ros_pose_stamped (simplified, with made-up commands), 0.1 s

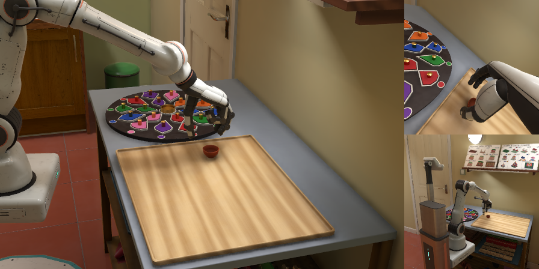R 655 111 76, -1 2 -100, 93 36 0, 73, tips 22 19 177, 34 113 178, 9 113 178, -14 57 94, -31 55 85. Base. Camera 508 -1400 789, 8 90 -43, 100 -8 2
pose: {position: {x: 0.6546, y: 0.1106, z: 0.0758}, orientation: {x: -0.564, y: -0.826, z: -0.005, w: 0.007}}
gripper: {position: 0.0727}
thumb: {thumb_x: 0.0216, thumb_y: 0.0192, thumb_z: 0.1768}
index: {index_x: 0.0338, index_y: 0.1131, index_z: 0.1781}
middle: {middle_x: 0.0089, middle_y: 0.1133, middle_z: 0.1782}
ring: {ring_x: -0.0137, ring_y: 0.0569, ring_z: 0.0941}
little: {little_x: -0.0306, little_y: 0.0553, little_z: 0.0847}
base: {forward: 0.0000, left: 0.0000, turn_left: 0.000}

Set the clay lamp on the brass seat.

pose: {position: {x: 0.6671, y: 0.0772, z: 0.0702}, orientation: {x: -0.602, y: -0.798, z: -0.001, w: -0.001}}
gripper: {position: 0.0730}
thumb: {thumb_x: 0.0213, thumb_y: 0.0191, thumb_z: 0.1768}
index: {index_x: 0.0338, index_y: 0.1128, index_z: 0.1781}
middle: {middle_x: 0.0090, middle_y: 0.1137, middle_z: 0.1782}
ring: {ring_x: -0.0137, ring_y: 0.0570, ring_z: 0.0943}
little: {little_x: -0.0301, little_y: 0.0558, little_z: 0.0843}
base: {forward: 0.0000, left: -0.0001, turn_left: 0.000}
